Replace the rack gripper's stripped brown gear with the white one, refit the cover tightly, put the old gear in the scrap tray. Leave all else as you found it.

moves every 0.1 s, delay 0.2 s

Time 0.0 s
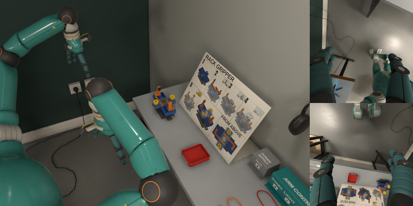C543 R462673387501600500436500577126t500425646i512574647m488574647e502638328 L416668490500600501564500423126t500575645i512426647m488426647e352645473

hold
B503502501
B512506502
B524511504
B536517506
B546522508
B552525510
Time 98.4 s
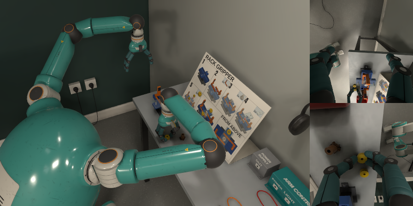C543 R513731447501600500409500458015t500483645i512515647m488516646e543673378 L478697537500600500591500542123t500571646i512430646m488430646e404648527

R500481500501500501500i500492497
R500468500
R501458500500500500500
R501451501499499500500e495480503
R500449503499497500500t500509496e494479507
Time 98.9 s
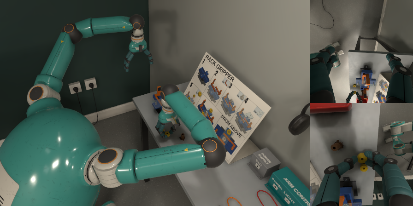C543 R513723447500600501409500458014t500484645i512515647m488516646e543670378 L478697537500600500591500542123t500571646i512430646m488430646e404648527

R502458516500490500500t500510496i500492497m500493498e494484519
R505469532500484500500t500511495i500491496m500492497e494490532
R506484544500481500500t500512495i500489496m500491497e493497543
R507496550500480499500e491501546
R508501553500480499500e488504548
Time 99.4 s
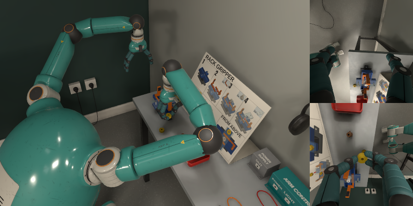C543 R514700454499600500416500446014t500484645i512515647m488516646e540661386 L477697537500600500591500542123t500571646i512430646m488430646e404648527

R508501554501480500500e484502547
R508501554501481500500
R508503551501481499500
R506513544501481499500
R505524534501482499500
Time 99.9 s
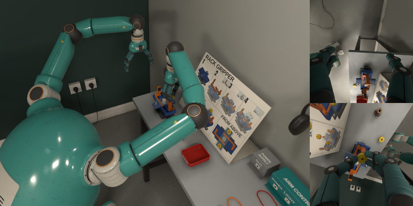C543 R518698482499600499441499419014t500484645i512515647m488516646e532662412 L478697537500600500591500542123t500571646i512430646m488430646e404648527

R504527519501488499500
R502523506
R501513500501499499500t500509496i500491497m500492497
Rt500507498i500493498m500494498
R500500500501500500500
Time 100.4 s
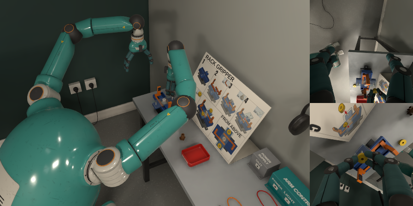C543 R520708497500600499463499407014t500484645i512515647m488516646e525668424 L478697537500600500591500542123t500571646i512430646m488430646e404648527

hold
Rt500508497
R500502500
R500504500
R500505500
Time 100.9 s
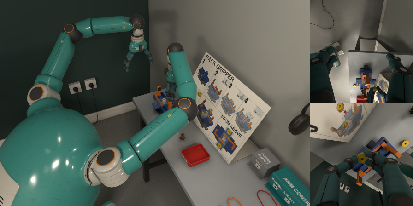C543 R520709497500600501464500407014t500484645i512515647m488516646e526669424 L478697537500600500591500542123t500571646i512430646m488430646e404648527

R500505500
R500505500
R500504500
R500504500
R500504500
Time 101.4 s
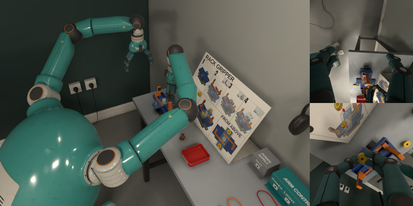C543 R520712497500600500464500407014t500484645i512515647m488516646e527670423 L477697537500600500591500542123t500571646i512430646m488430646e404648527

R500503500
hold
Rt500510496i500492497m500493497
Rt500511495m500492497
R500501500500501500500t500514494i500489496m500490496
R500501500500508500500t500515494m500490496e500497499
R500501499499517500500t500515494i500488496m500489496
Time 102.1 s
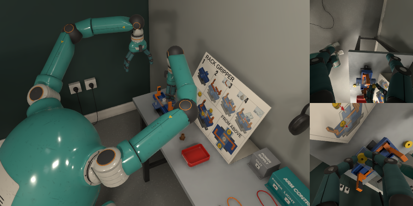C543 R520713497500600501463500407014t500484645i512514646m488515646e527671423 L477697537500600500591500542123t500571646i512430646m488430646e404648527

R500501499499534500500
R500501499500549500500t500514494i500490496m500491496e500496499
R500501499500557500500t500515493i500489496m500490496 Le500500499
R500501499500558500500
R500500499500558500500
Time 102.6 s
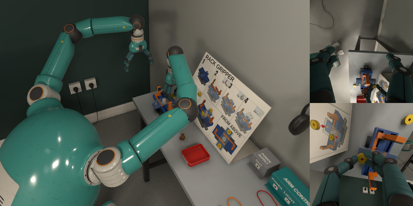C543 R520713496500600500418500443013t500484645i512514646m488515645e527669423 L477698537500600500591500542123t500571646i512430646m488430646e404648527

R500501499499558500500t500515494
R500501499499558501500
R500500499500558500500e500495498
R500501499500558500500
R499501499500558500500
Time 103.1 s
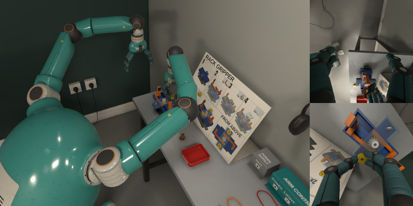C543 R520713496500600500411500546013t500484645i512514646m488515645e527668423 L477697537500600500591500542123t500571646i512430646m488430646e404648527

R499501499499558500500e499495499
R500501499499557500500
R499501500499558500500
R500501500500558500500e499495499
R500501500500557500500
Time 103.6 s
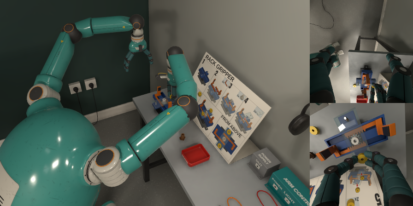C543 R519713496500600500499500600013t500484645i512514646m488515645e526665422 L477697537500600500591500542123t500571646i512430646m488430646e404648527

R500501500499558500500
R500501500499558500500e497492500
R500501500499558500500 L500500500
R500501500500557500500
R500501500500558500500
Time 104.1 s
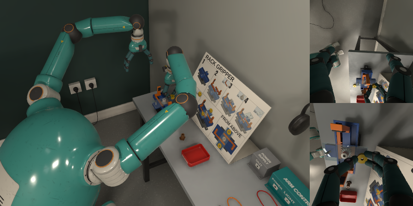C543 R519713496500600500588500548013t500484645i512514646m488515645e525662422 L477697537500600500591500542123t500571646i512430646m488430646e404648527

R500501500499558500500e497494500
R501501500499558500500
R501501500499557500500e496492500
R501501499499554500500
R500501499500534500500
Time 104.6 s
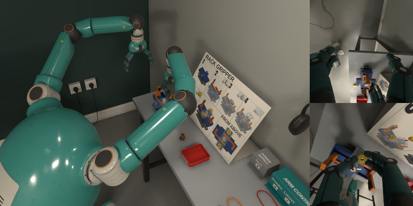C543 R519713497500600500583500445013t500484645i512514646m488515645e524660422 L477697537500600500591500542123t500571646i512430646m488430646e404648527

R500501499500512500500
hold
hold
R500500500500500500500
hold
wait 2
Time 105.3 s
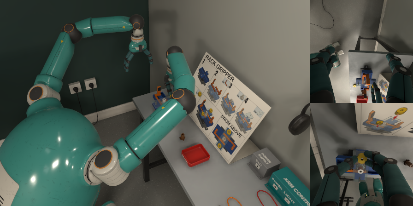C543 R519713497500600500554500416013t500484645i512514646m488515645e523658422 L477697537500600500591500542123t500571646i512430646m488430646e404648527

R500500500
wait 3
Rm500490497
R500501499t500507497i500495498m500495498
R500501499500498500500t500499500i500501500m500500499
Rt500498500i500502500m500502500
R500501499500497501500t500498500i500503500m500503500
R500501500500491501500t500497500i500504500m500504500
R500501500500482500500t500497500i500504500m500504500
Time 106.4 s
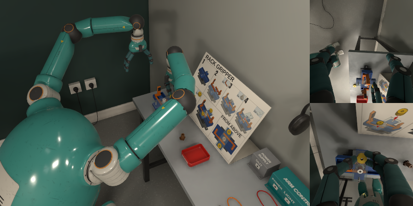C543 R519713497500600500556500417017t500482645i512515646m488516645e523658422 L477697537500600500591500542123t500571646i512430646m488430646e404648527

R499500500500467499500m500501500
R499499499500453500500i500503500m500501501e502505500
R500500499500447500500t500499500m500501501
R500500499501445500500e503504499
R500500499501445500500t500499500m500501500
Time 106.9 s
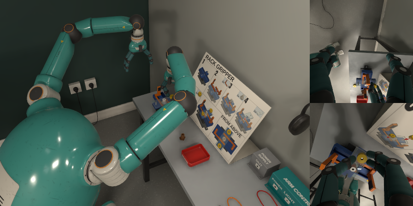C543 R519714496500600500592500461024t500478645i512520646m488520646e524660422 L477697537500600500591500542123t500571646i512430646m488430646e404648527

R500500500500445500500m500501500
R500501500500445500500e501505502
R500500499500445500500
R500499499500445500500
R501500499500445500500e502505499
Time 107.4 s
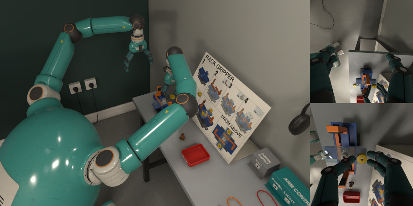C543 R519714496500600500580500559026t500477645i512521646m488521646e526663422 L477697537500600500591500542123t500571646i512430646m488430646e404648527

R501500500501446500500
R501500500500446501500
R501500500500445500500e500502501
R500500500501445500500
R500499500501445500500
